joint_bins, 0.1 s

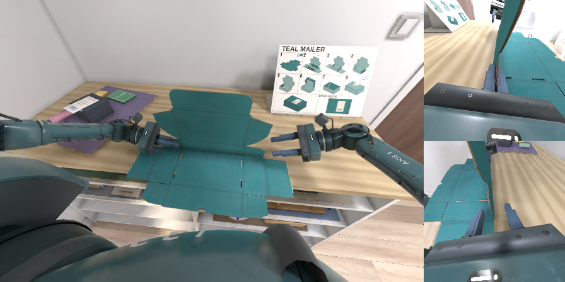R joints 64 29 -74 64 -45 65 -101, 532 -30 71, -15 90 -41, 94 26 23, 44. L joints 61 75 -97 84 1 59 -136, 443 306 44, 30 -92 -24, -94 -25 -23, 2. Torso joints 382. Base. Head 22 45. Camera 104 30 472, 66 26 -71, 37 -93 0

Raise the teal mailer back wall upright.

125 126 126 136 124 116 133 84 128 128 128 126 127 131 128 0 128 128 128 128 128 128
